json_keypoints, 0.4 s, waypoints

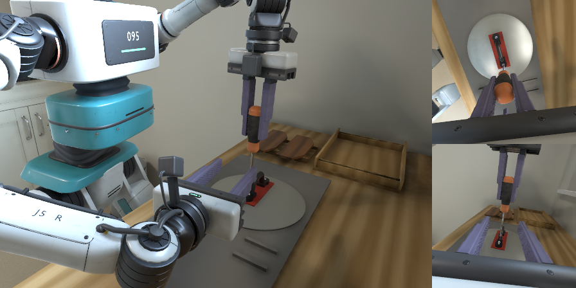R 472 -169 162, 9 100 -4, 100 -9 0, 60. L 482 -59 205, 0 -1 -100, 95 -32 0, 29. Base. Camera 600 -634 416, -31 87 -39, 94 35 3
{"right": {"points": [462.1, -288.9, 167.3, 432.7, -166.0, 162.1, 512.2, -172.9, 162.0]}, "left": {"points": [482.3, -58.0, 325.0, 505.7, -67.0, 205.1, 459.2, -51.6, 204.9]}, "base": [0.0, 0.0, 0.000]}

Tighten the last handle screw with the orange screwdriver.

{"right": {"points": [462.0, -289.0, 167.3, 432.6, -166.1, 162.2, 512.1, -173.0, 162.1]}, "left": {"points": [481.6, -57.3, 323.8, 491.5, -61.8, 203.9, 472.1, -55.3, 203.8]}, "base": [-0.1, 0.0, 0.000]}
